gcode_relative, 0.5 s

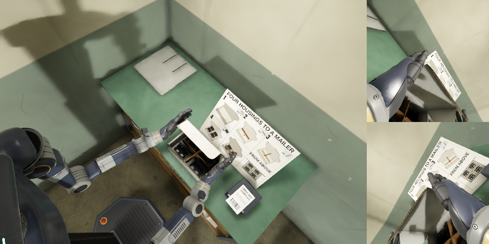R 588 -75 1016, 54 83 13, 84 -55 -1, 30, tips 55 104 74, 27 143 97, 4 153 102, -17 145 98, -40 119 89. L 587 74 1017, 55 -82 13, -83 -56 0, 30, tips 56 -104 74, 27 -143 97, 5 -154 100, -17 -145 98, -41 -121 87. Base. Camera 275 -213 1906, 32 33 -89, 75 -66 2

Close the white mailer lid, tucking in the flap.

T1 G91 G1 X-3.6 Y-19.5 Z10.5 A-0.2 B9.0 C3.4 S29.4
T1 M100 (little) 0.0 5.2 -5.1
T2 G91 G1 X-4.9 Y18.8 Z10.4 A-0.3 B9.2 C-2.8 S29.4
T2 M100 (middle) 0.0 0.9 0.9
T2 M100 (little) 1.2 -1.8 -2.9
